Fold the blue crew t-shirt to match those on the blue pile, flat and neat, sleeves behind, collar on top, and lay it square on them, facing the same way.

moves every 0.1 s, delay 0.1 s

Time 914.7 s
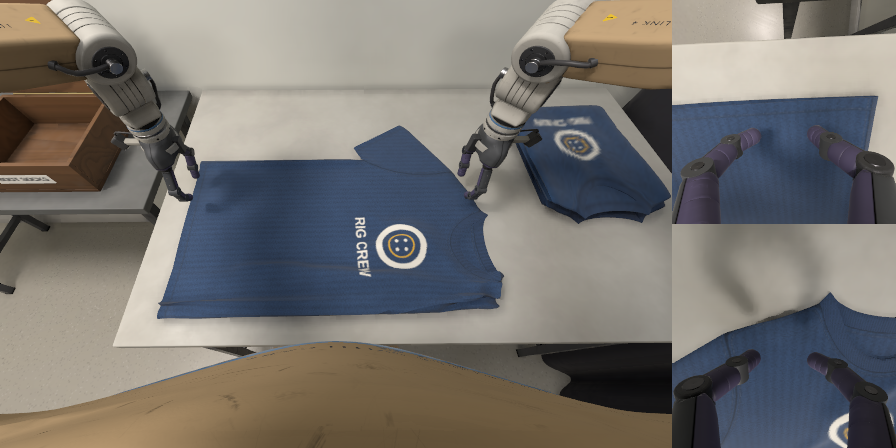C561 R572623346500600499500499400045t500469646i500530646e592529302 L419623345500600499500501600044t500531646i500470647e402529300 E500560

L500500501
hold
hold
hold
hold
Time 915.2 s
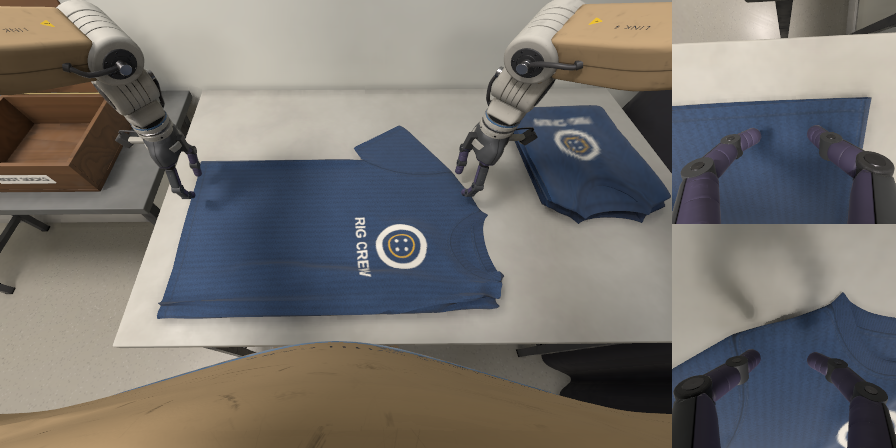C561 R572625349500600500500500400045t500469646i500530646e590530303 L419625348500600500500500600044t500531646i500470647e404530301 E500560

hold
R501499497
hold
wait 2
R500505497 L500505497
R500511496 L500511496
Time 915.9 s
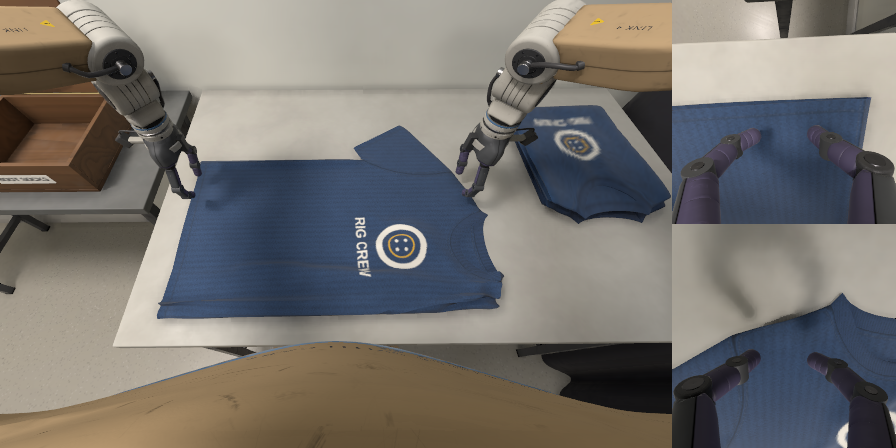C561 R572625349500600500500500400045t500469646i500530646e590530303 L419625348500600500500500600044t500531646i500470647e404530301 E500560

R500513495 L500514495
R500512495 L501513496
R500509496 L501509497
R500506497 L500505497
R500504499 L500503498
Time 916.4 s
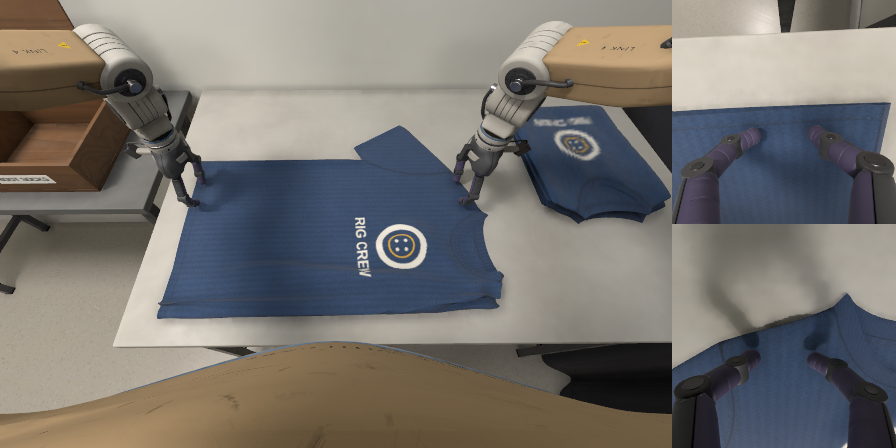C561 R572632347500600500500500400045t500469646i500530646e590534303 L419632347500600500500500600044t500531646i500470647e404534301 E500560

R500504499 L500503498
R500503498 L500503499
R500503498 L500503498
L500502498
R500501498 Lt500501500
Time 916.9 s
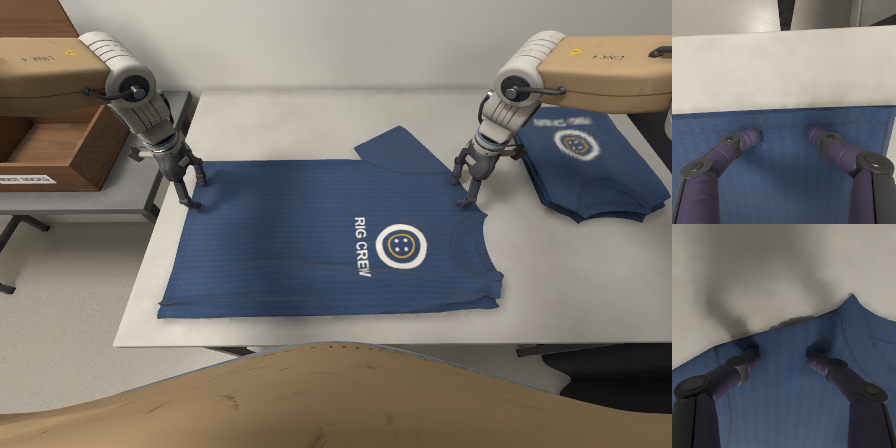C561 R572634348500600500500500400045t500469646i500530646e589536303 L419634347500600500500500600044t500530646i500469646e404536302 E500560

hold
hold
Rt500505500i500496501 Lt500496500i500504500
hold
Rt500505500 Lt500496500
Rt500505499i500492499 Lt500497500i500504500
